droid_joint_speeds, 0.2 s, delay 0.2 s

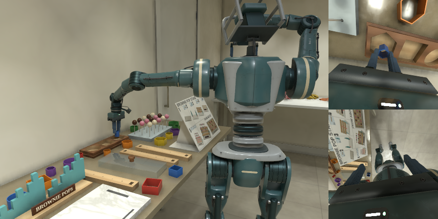R joints 141 15 -90 95 -40 98 -96, 288 2 501, 0 0 -100, 0 -100 0, 110. L joints 71 87 -104 49 -70 65 -149, 266 743 72, -3 3 -100, -95 31 4, 26. Torso joints 483. Base. Camera -1134 162 527, 96 19 -21, 19 -98 -2

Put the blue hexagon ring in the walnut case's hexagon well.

[0.00, 0.00, 0.00, 0.00, 0.00, 0.00, 0.00, 0.00, -0.13, -0.09, -0.05, -0.09, 0.16, -0.11, -0.06, 0.80, 0.000, 0.000, 0.000, 0.00]
